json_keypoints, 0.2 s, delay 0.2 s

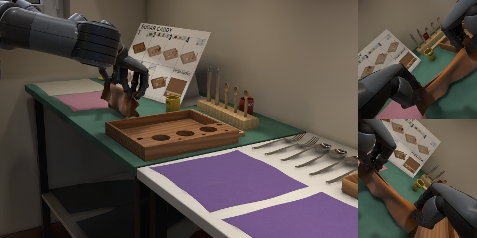R 522 -93 901, 1 1 -100, 99 14 1, 0, tips 15 37 122, 24 50 125, 6 52 126, -13 48 121. L 524 79 903, 1 -1 -100, -99 14 -1, 0, tips 16 -40 121, 24 -54 126, 6 -54 125, -13 -48 121. Base. Camera -118 -1432 1264, 50 82 -29, 86 -51 2
{"right": {"points": [520.3, -94.2, 1021.3, 511.8, -94.7, 901.2, 531.6, -91.8, 901.5], "thumb": [14.8, 36.8, 121.6], "index": [23.7, 49.5, 124.6], "middle": [5.6, 51.6, 125.9], "ring": [-12.6, 47.5, 120.7]}, "left": {"points": [523.2, 79.7, 1022.9, 514.3, 80.4, 902.8, 534.1, 77.7, 903.0], "thumb": [16.4, -39.9, 121.5], "index": [24.0, -53.8, 125.9], "middle": [5.6, -54.1, 124.7], "ring": [-12.6, -47.5, 121.2]}, "base": [0.0, 0.0, 0.000]}

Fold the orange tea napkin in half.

{"right": {"points": [522.9, -95.8, 1021.2, 514.4, -96.7, 901.1, 534.2, -93.9, 901.3], "thumb": [21.8, 69.5, 105.4], "index": [21.8, 25.6, 112.2], "middle": [5.6, 37.2, 117.9], "ring": [-12.5, 47.9, 121.0]}, "left": {"points": [526.2, 81.6, 1022.7, 517.4, 82.5, 902.6, 537.2, 79.8, 902.8], "thumb": [21.5, -72.2, 104.4], "index": [22.1, -25.0, 112.0], "middle": [5.6, -41.3, 117.7], "ring": [-12.8, -47.8, 120.8]}, "base": [0.1, 0.0, 0.000]}
